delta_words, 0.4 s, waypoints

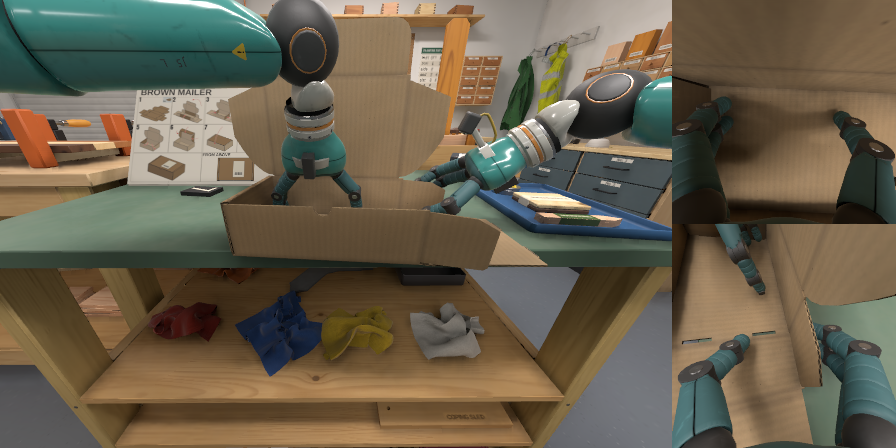R 144 123 372, -73 61 32, 25 -20 95, 63, tips 0 -48 147, 12 30 146, -12 34 146. L -30 141 372, 1 91 41, 100 3 -9, 114, tips 0 65 146, 12 -65 147, -12 -66 146. Base. Head 0 24. Camera 1011, 0 40 91, 100 0 0

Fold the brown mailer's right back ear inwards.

R right 10 near 40 tipnear 4 tipright 14 close 9t500514499i500504500m500501500 L left 2 down 14 away 2 tipaway 0 close 2t500500500i500501500m500507503 B500500500 E500499
